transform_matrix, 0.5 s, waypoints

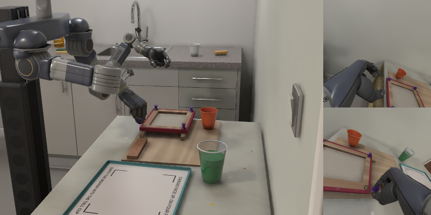R 409 8 77, 6 13 -99, 92 -38 0, 1, tips 15 34 124, 16 56 126, 6 45 63, -10 42 56, -22 42 51. L 422 391 228, 35 -75 -56, -91 -42 -1, 42, tips 15 -18 124, 24 -75 126, 6 -75 125, -10 -40 66, -21 -39 59. Base. Camera 806 -1499 646, -19 93 -31, 98 19 -2
right matrix: 0.377 0.924 0.059 0.409 0.914 -0.382 0.135 0.008 0.147 0.003 -0.989 0.077; gripper: 0.001; thumb: 0.015 0.034 0.124; index: 0.016 0.056 0.126; middle: 0.006 0.045 0.063; ring: -0.010 0.042 0.056; little: -0.022 0.042 0.051
left matrix: 0.228 -0.907 0.354 0.422 -0.508 -0.422 -0.751 0.391 0.831 -0.008 -0.557 0.228; gripper: 0.042; thumb: 0.015 -0.018 0.124; index: 0.024 -0.075 0.126; middle: 0.006 -0.075 0.125; ring: -0.010 -0.040 0.066; little: -0.021 -0.039 0.059
base: 0.000 0.000 0.000

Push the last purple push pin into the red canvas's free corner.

right matrix: 0.385 0.921 0.064 0.418 0.911 -0.390 0.135 0.024 0.149 0.007 -0.989 0.073; gripper: 0.000; thumb: 0.016 0.046 0.120; index: 0.018 0.043 0.122; ring: -0.011 0.042 0.056; little: -0.021 0.041 0.052
left matrix: 0.228 -0.907 0.354 0.422 -0.508 -0.421 -0.751 0.391 0.830 -0.009 -0.557 0.229; middle: 0.006 -0.076 0.125; ring: -0.010 -0.040 0.065
